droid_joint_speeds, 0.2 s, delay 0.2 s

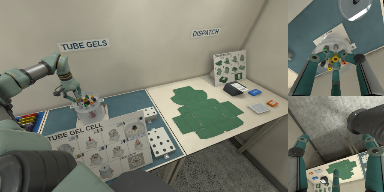R joints 5 115 19 106 -107 133 65, 308 -460 1345, 0 0 -100, 0 100 0, 142, tips 0 -82 147, 71 41 147, -71 41 147. L joints 119 93 -121 80 -125 107 95, 323 670 1074, 0 0 -100, -78 62 0, 12, tips 0 14 146, 12 -7 146, -12 -7 146. Torso joints 506. Base. Head 33 40. Camera 95 47 1550, 64 41 -65, 54 -84 0

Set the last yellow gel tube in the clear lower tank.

[0.00, 0.00, 0.00, 0.00, 0.00, 0.00, 0.00, 0.00, 0.000, 0.000, 0.000, 0.000, 0.000, 0.000, 0.000, 0.000, 0.000, -0.10, -0.03, -0.07, -0.03, 0.15, -0.22, 0.08, 1.00, 0.000, 0.000, 0.000, 0.000, 0.000, 0.000, 0.000, 0.000, 0.000, 0.000, 0.000, 0.000, 0.00, 0.00, 0.00]
